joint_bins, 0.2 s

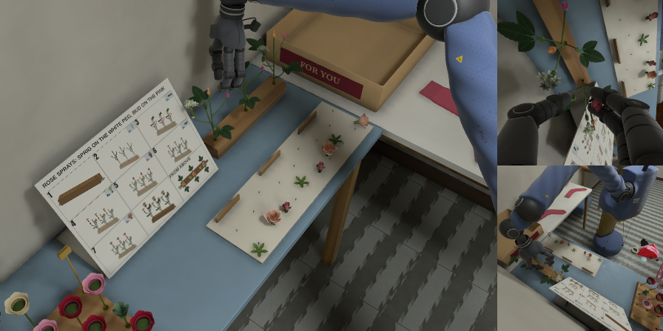R joints -5 133 -52 68 -21 70 2, 430 -1063 230, 21 14 -97, -11 99 12, 30, tips 0 -28 177, 15 26 178, -15 25 178. Torso joints 473. Base. Camera 730 -60 1183, -22 -58 -78, -94 35 0

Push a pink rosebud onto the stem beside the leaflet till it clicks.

128 129 128 128 128 127 128 50 128 128 128 128 128 128 128 128 128 128 128 128 128
